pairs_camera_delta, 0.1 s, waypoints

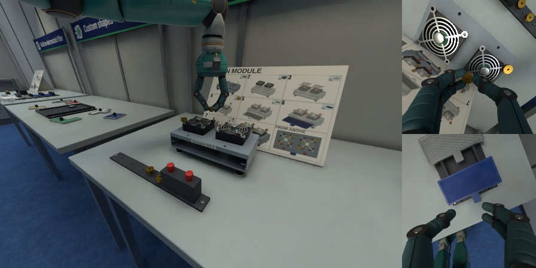R 423 71 -21, 21 80 56, 60 35 -72, 47, tips 0 -33 145, 12 31 146, -12 31 146. L 31 -89 427, 1 90 44, -100 2 -2, 10, tips 0 14 145, 12 -14 147, -12 -12 146. Base. Head 32 25. Camera 250, 0 -91 -42

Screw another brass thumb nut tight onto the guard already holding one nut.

R: position x=+0 y=+0 z=+0 rotation rx=+0.5 ry=-0.8 rz=-0.1 grip=+1 thumb thumb_x=+0 thumb_y=+0 thumb_z=+0 index index_x=+0 index_y=+0 index_z=+0 middle middle_x=+0 middle_y=+0 middle_z=+0 | L: position x=+11 y=+8 z=+12 rotation rx=-0.5 ry=-2.0 rz=-0.4 grip=-10 thumb thumb_x=+0 thumb_y=-7 thumb_z=-3 index index_x=+0 index_y=+7 index_z=-2 middle middle_x=+0 middle_y=+5 middle_z=-2 | base forward=+0 left=+0 turn_left=+0.0 | head pan=-0.9 tilt=+0.0
